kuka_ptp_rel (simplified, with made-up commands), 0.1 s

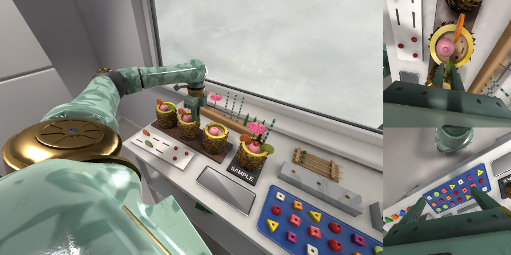R joints 108 45 -94 124 -114 108 -136, 375 -165 251, 0 1 -100, 0 100 1, 110. L joints 71 73 -68 92 117 -106 -23, 454 472 148, 2 0 -100, 96 28 1, 16. Torso joints 366. Base. Head 52 42. Camera 108 66 568, 46 58 -68, 78 -62 0

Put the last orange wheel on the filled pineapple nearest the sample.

; hold
